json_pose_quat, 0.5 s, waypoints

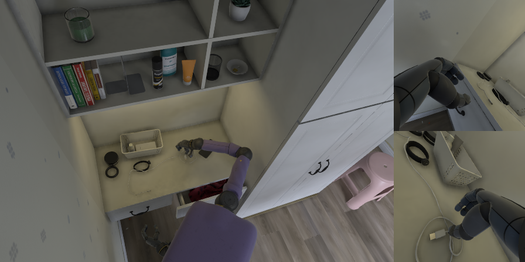R 474 -559 63, 2 0 -100, 99 -15 2, 35, tips 17 15 106, 26 66 107, 7 66 107. L 400 -27 62, 54 -82 -21, -84 -55 0, 36, tips 17 -15 106, 26 -66 107, 7 -66 107. Camera 118 291 1688, 18 -53 -83, -89 -44 9
{"right": {"position": [0.474, -0.559, 0.063], "rotation": [0.009, 0.759, 0.651, 0.008], "gripper": 0.035, "thumb": [0.017, 0.015, 0.106], "index": [0.026, 0.066, 0.107], "middle": [0.007, 0.066, 0.107]}, "left": {"position": [0.400, -0.027, 0.062], "rotation": [0.299, 0.685, -0.368, 0.553], "gripper": 0.036, "thumb": [0.017, -0.015, 0.106], "index": [0.026, -0.066, 0.107], "middle": [0.007, -0.066, 0.107]}}

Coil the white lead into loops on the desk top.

{"right": {"position": [0.467, -0.561, 0.062], "rotation": [0.010, 0.567, 0.823, 0.008]}, "left": {"thumb": [0.017, -0.015, 0.105], "middle": [0.007, -0.066, 0.106]}}
